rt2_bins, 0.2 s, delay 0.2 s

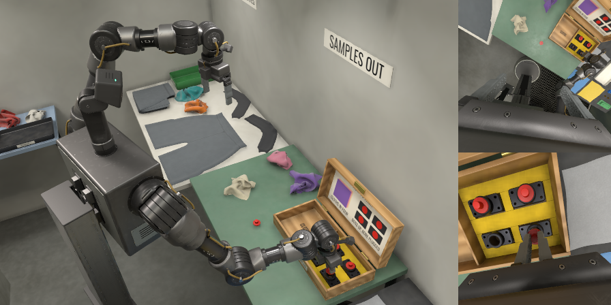R 546 -483 79, 16 -5 -99, -32 -95 0, 14. L 456 -38 680, 0 0 -100, 0 -100 0, 110. Base. Camera -250 -1035 1376, 47 64 -61, 76 -64 -9

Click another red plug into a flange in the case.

0 129 127 126 128 128 128 254 128 128 128 128 128 128 0 128 128 128
